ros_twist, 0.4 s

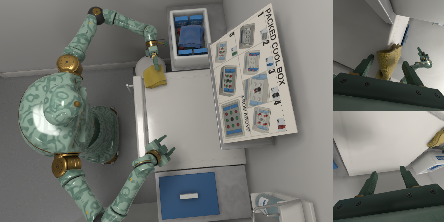R 599 -163 176, 50 47 -73, -56 82 14, 60. L 558 275 18, 16 -94 -30, 6 -30 95, 76. Base. Camera 588 -239 1277, 1 21 -98, 100 -5 0

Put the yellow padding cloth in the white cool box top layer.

right_twist: {linear: {x: 0.000, y: 0.000, z: 0.000}, angular: {x: 0.00, y: 0.00, z: 0.00}}
right_gripper: {position: 0.060}
left_twist: {linear: {x: 0.001, y: 0.000, z: -0.003}, angular: {x: 0.00, y: -0.02, z: 0.00}}
left_gripper: {position: 0.056}
cmd_vel: {linear: {x: 0.000, y: 0.000}, angular: {z: 0.000}}
